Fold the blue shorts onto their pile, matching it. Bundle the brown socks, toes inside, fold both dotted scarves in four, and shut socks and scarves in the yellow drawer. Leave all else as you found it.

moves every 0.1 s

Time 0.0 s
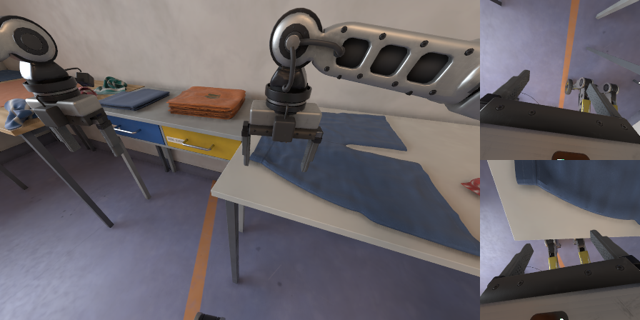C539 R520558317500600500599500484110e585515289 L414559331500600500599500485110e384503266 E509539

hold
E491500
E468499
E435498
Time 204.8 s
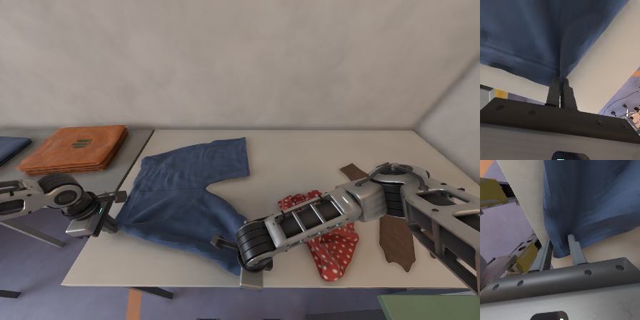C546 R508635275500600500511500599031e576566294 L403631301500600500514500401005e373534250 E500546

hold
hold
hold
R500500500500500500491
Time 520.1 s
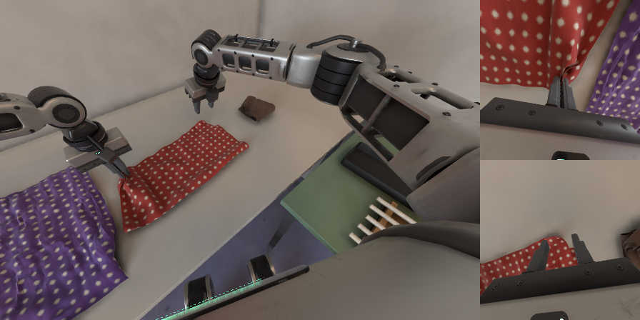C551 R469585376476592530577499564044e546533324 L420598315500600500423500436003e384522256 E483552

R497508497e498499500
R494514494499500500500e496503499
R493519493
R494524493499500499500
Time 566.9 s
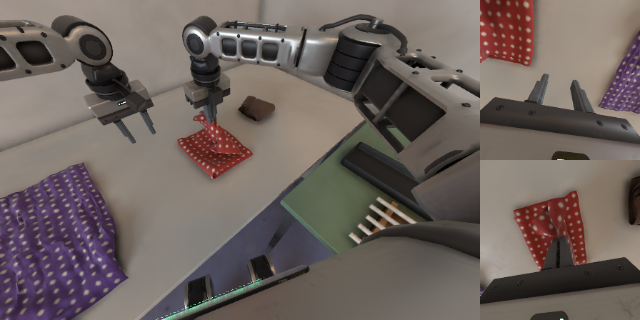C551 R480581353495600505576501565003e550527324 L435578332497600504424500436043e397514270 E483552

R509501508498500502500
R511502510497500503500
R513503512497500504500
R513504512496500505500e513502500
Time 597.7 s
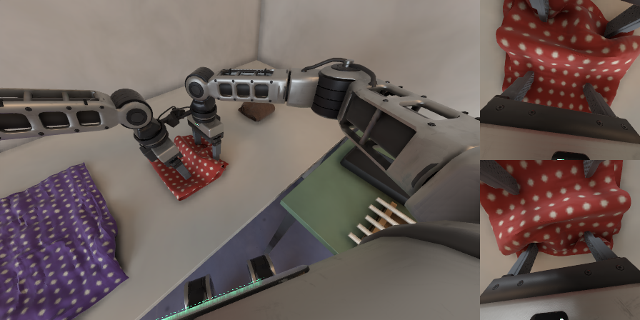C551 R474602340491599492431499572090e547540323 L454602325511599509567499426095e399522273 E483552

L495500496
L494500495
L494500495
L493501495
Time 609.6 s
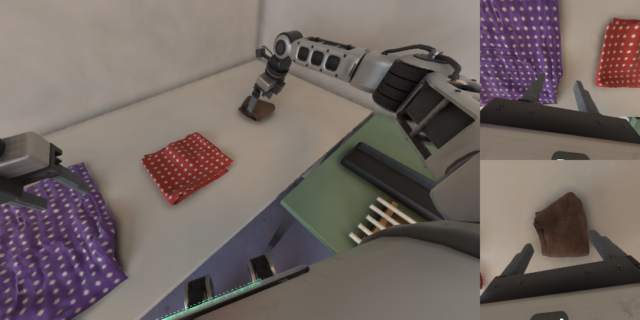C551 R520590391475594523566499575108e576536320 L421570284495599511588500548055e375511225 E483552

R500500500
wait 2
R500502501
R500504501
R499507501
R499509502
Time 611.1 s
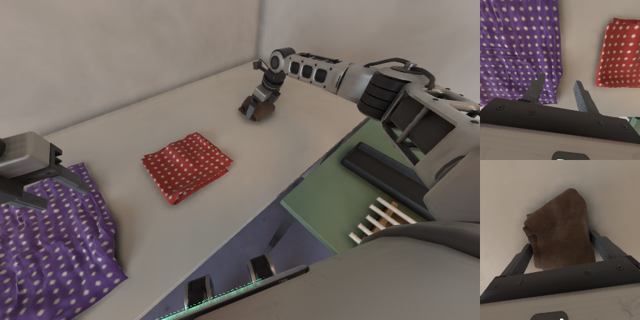C551 R518601394475594523566500575108e571541321 L421570284495599511588500548055e375511225 E483552

hold
R500501500
hold
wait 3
R500500500500500500493
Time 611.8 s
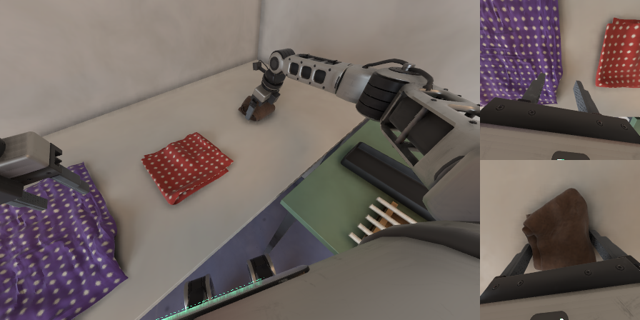C551 R518601394475594523566500575108e571541321 L421570284495599511588500548055e375511225 E483552

hold
hold
hold
R500500500500500500492
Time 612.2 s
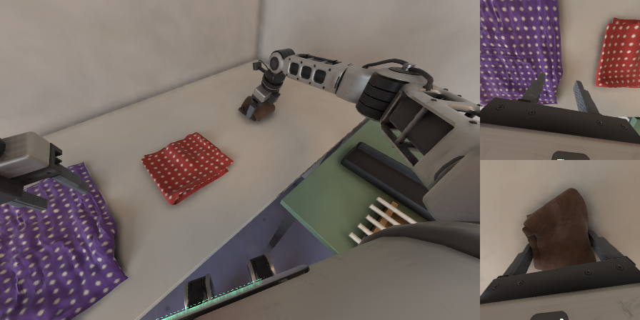C551 R518601394475594523566500575093e571541321 L421570284495599511588500548055e375511225 E483552

hold
hold
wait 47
R500500500500500500490
R500500500500500500490
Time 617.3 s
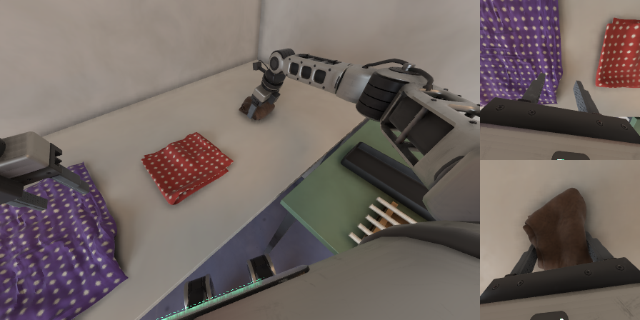C551 R518601394475594523566500575083e571541321 L421570284495599511588500548055e375511225 E483552

hold
hold
R500500500500500500495
hold
hold
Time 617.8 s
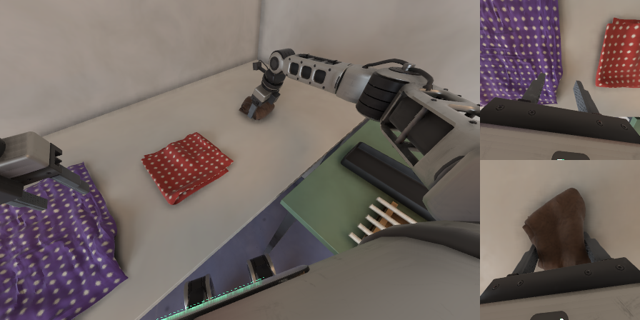C551 R518601394475594523566500575078e571541321 L421570284495599511588500548055e375511225 E483552

hold
R500500500500500500497
hold
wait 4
R500500500500500500497
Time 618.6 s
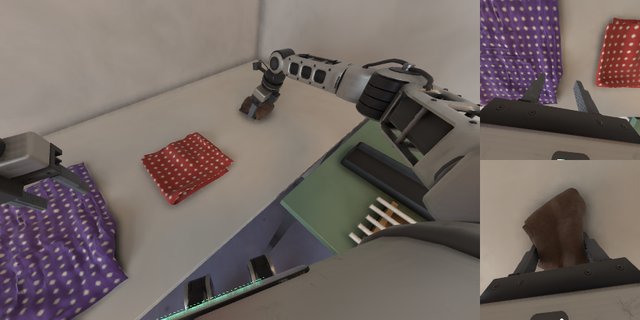C551 R518601394475594523566500575075e571541321 L421570284495599511588500548055e375511225 E483552

R500500500500500500509
hold
hold
R500500500500500500494
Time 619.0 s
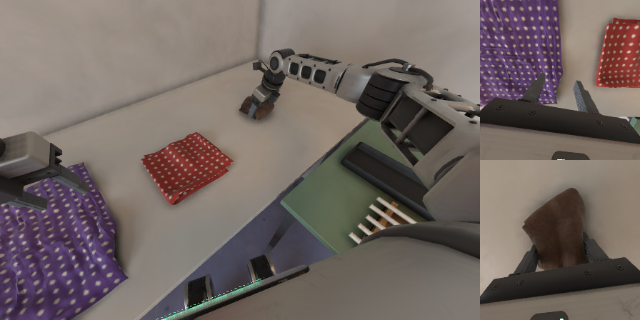C551 R518601394475594523566500575074e571541321 L421570284495599511588500548055e375511225 E483552

hold
hold
hold
R500500500500500500495
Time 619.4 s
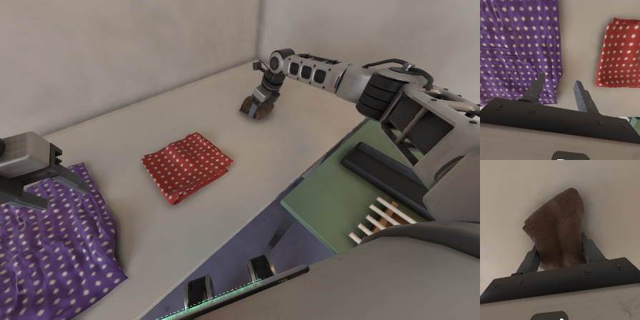C551 R518601394475594523566500575068e571541321 L421570284495599511588500548055e375511225 E483552

hold
hold
hold
R500501500500500500497
R500501500500500500496
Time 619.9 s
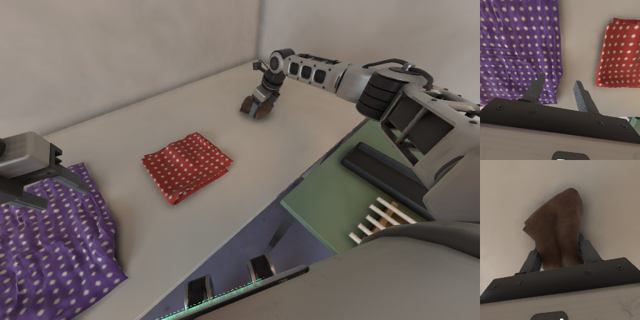C551 R518601394475594523566500575060e571541321 L421570284495599511588500548055e375511225 E483552

hold
R500500499499500500503
hold
R500499500e500497500
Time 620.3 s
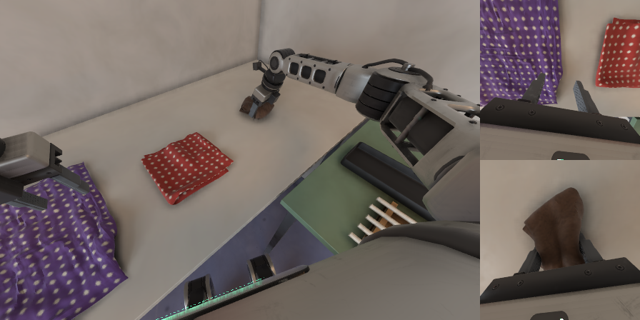C551 R518601394475594522566500575062e571541321 L421570284495599511588500548055e375511225 E483552

R500498500e500495501
R500496500
R500493499500500499500
R500491498
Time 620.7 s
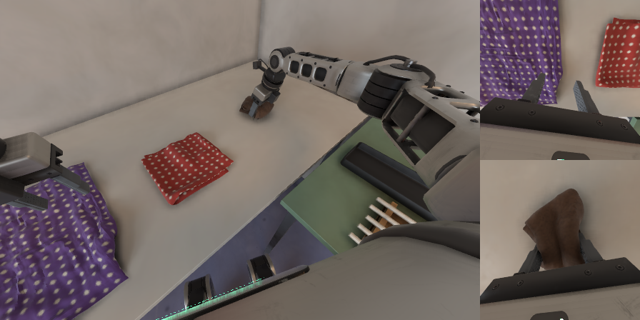C551 R518600393475594522566500575062e571539321 L421570284495599510588500548055e375511225 E483552

R500489497
R500488497
R500486497
R500484497499500500500
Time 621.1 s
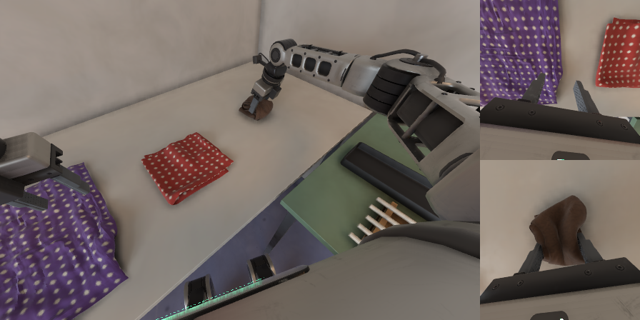C551 R518594392475594522566500575062e573537321 L421570284495599510588500548055e375511225 E483552

R499484497
R499485497499500499500
R500488498
R500491498
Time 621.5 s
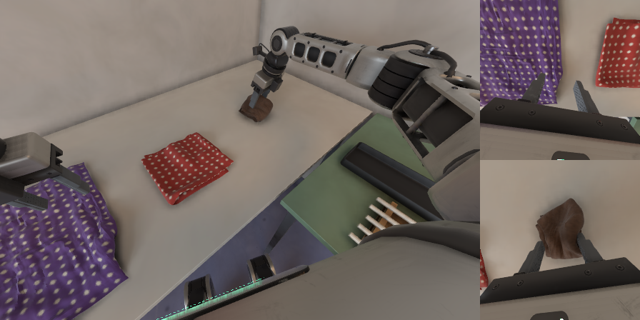C551 R518589391476595521566500575062e574534321 L421570284495599511588500548055e375511225 E483552

R500495499
hold
R500499500
hold
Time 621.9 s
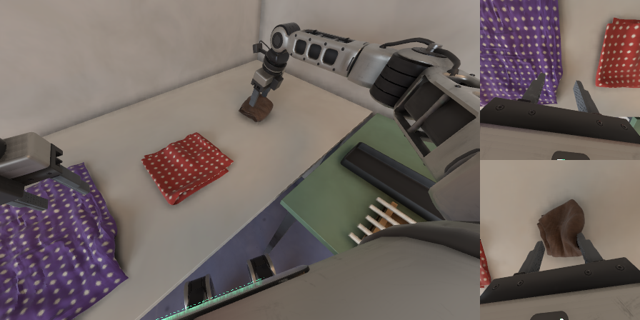C551 R518587391476595521566500575062e574534321 L421570284495599511588500548055e375511225 E483552

hold
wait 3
R500501500500500500508
R500501500500500500526
R501500501500500499500
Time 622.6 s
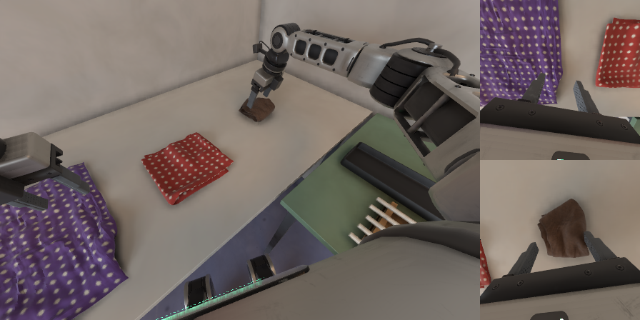C551 R518587391476595521566500575088e574534321 L421570284495599511588500548055e375511225 E483552

R501500501499500499515
R501500501499500499500
R501500501499500499507
hold
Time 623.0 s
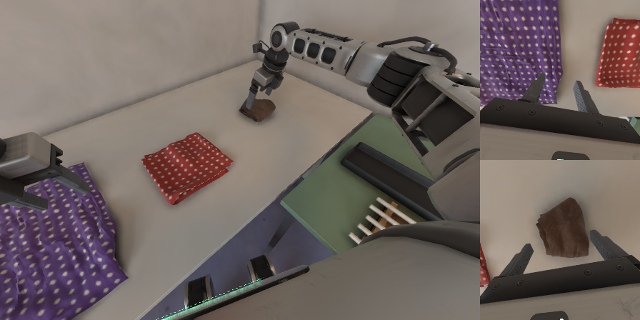C551 R519587391478596519566500575110e573534322 L421570284495599511588500548055e375511225 E483552

hold
R500500500
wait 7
R500502501
R500504501
R500508502
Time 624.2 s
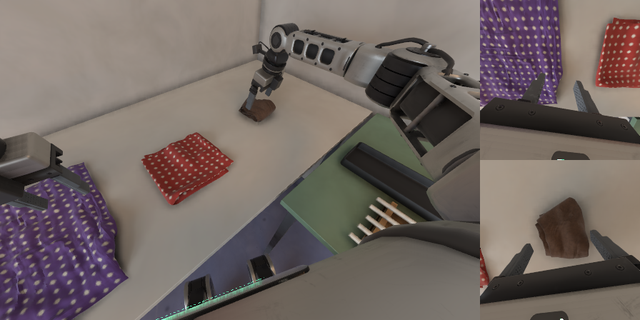C551 R518588391478596519566500575110e572534322 L421570284495599511588500548055e375511225 E483552

R500510503
R499512503
R499513503
R498514503
